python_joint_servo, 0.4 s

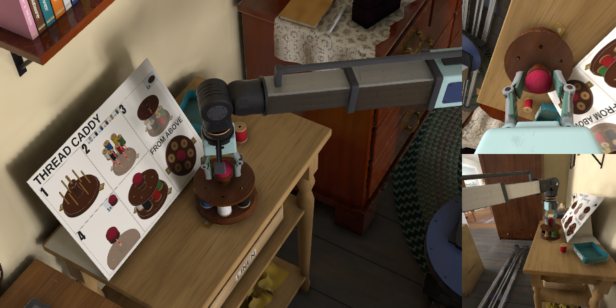R joints 48 96 157 157 0 -96 96, 563 -574 866, 0 0 -100, 59 -81 0, 54. Torso joints 528. Camera 1448 109 2207, -53 -39 -75, -53 85 -7
arm.servo_j([0.840, 1.669, 0.157, 0.157, -0.004, -1.670, 1.667])
arm.gripper.move(0.054)
torso.move(0.528)

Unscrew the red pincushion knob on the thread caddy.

arm.servo_j([0.841, 1.669, 0.157, 0.157, -0.002, -1.672, 2.446])
arm.gripper.move(0.014)
